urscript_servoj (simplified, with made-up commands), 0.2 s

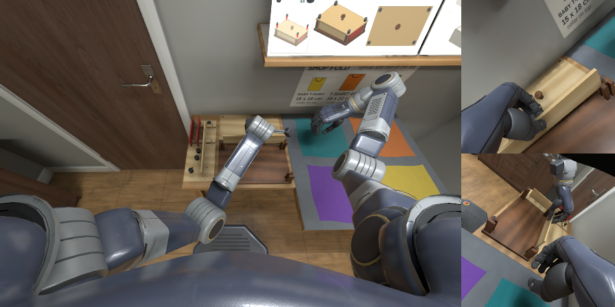R joints 32 56 -2 43 37 -115 -110, 521 -373 172, -1 1 -100, 1 100 1, 15, tips 15 32 124, 21 62 125, 3 62 125, -13 62 122, -27 64 109. L joints -55 37 23 67 -33 -65 30, 535 -116 121, 5 0 -100, -99 11 -5, 0, tips 14 -40 124, 20 -56 125, 3 -54 125, -12 -53 122, -28 -52 109. Torso joints 661. Base. Head 0 60. Camera 101 -2 725, 50 0 -87, 0 -100 0
right: servoj([0.5592, 0.9743, -0.0316, 0.7460, 0.6380, -2.0086, -1.9182])
right: rq_move(215)
right: set_thumb([0.015, 0.032, 0.124])
right: set_index([0.021, 0.062, 0.125])
right: set_middle([0.003, 0.062, 0.125])
right: set_ring([-0.013, 0.062, 0.122])
right: set_little([-0.027, 0.064, 0.109])
left: servoj([-0.9668, 0.6373, 0.4029, 1.1637, -0.5781, -1.1425, 0.5212])
left: rq_move(255)
left: set_thumb([0.014, -0.040, 0.124])
left: set_index([0.020, -0.056, 0.125])
left: set_middle([0.003, -0.054, 0.125])
left: set_ring([-0.012, -0.053, 0.122])
left: set_little([-0.028, -0.052, 0.109])
set_torso([0.661])
set_base([0.000, 0.000, 0.0000])
set_head([0.0017, 1.0488])

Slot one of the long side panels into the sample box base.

right: set_ring([-0.013, 0.061, 0.122])
left: servoj([-0.9663, 0.6339, 0.4022, 1.1560, -0.5794, -1.1333, 0.5278])
left: set_thumb([0.011, -0.073, 0.107])
left: set_index([0.019, -0.033, 0.114])
left: set_middle([0.005, -0.044, 0.120])
left: set_ring([-0.012, -0.049, 0.120])
set_base([0.000, 0.000, 0.0005])
set_head([0.0002, 1.0481])
